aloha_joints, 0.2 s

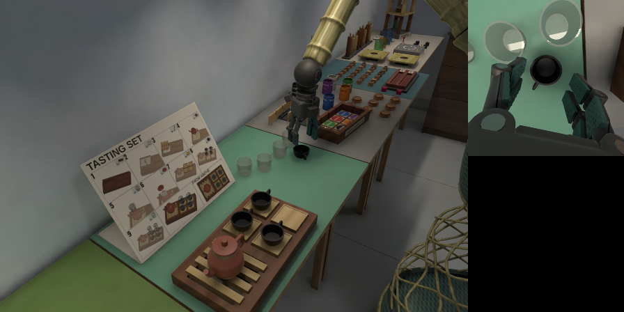R joints 139 34 19 122 -66 -42 108, 614 -260 831, 0 -1 -100, -83 -56 0, 67. Torso joints 550. Camera 679 811 1460, 14 -82 -56, -99 -14 -4
[2.433, 0.588, 0.335, 2.138, -1.153, -0.740, 1.890, 0.60, 0.550]

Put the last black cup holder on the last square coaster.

[2.413, 0.621, 0.365, 2.139, -1.194, -0.769, 1.655, 0.60, 0.550]
